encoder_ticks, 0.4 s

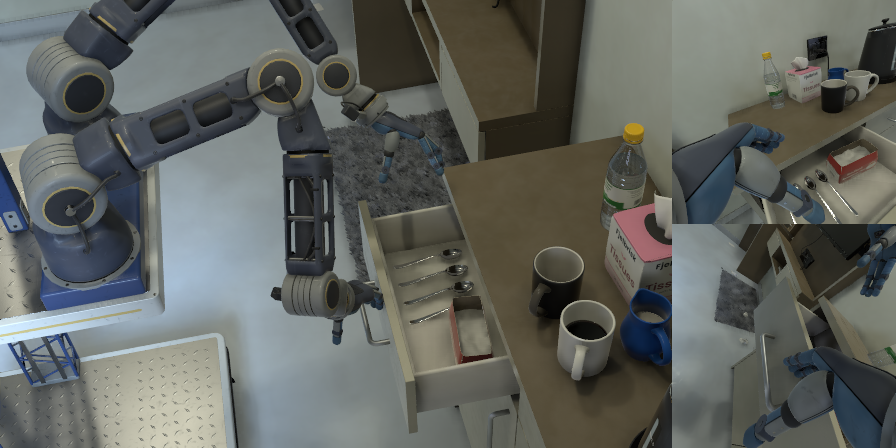R joints -12 73 -43 119 117 75 -159, 606 -211 100, 0 0 -100, 71 71 0, 81, tips 13 -10 103, 18 89 104, 3 90 105, -9 88 103. L joints 28 58 46 109 -5 -13 3, 753 -42 260, -3 -60 -80, -100 6 0, 81, tips 13 10 103, 18 -89 104, 3 -90 105, -11 -90 103. Torso joints 582. Camera 529 -1216 1368, 5 70 -71, 98 -16 -9
1911,2884,1562,3402,3381,2897,238,81,13,-10,103,18,89,104,3,90,105,-9,88,103,2363,2710,2569,3285,1990,1903,2081,81,13,10,103,18,-89,104,3,-90,105,-11,-90,103,582

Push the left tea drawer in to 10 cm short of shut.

1908,2894,1553,3264,3350,2848,369,81,13,-10,103,18,89,104,3,90,105,-13,92,101,2363,2708,2570,3285,1991,1904,2081,81,13,10,104,18,-89,104,3,-90,105,-10,-89,103,580
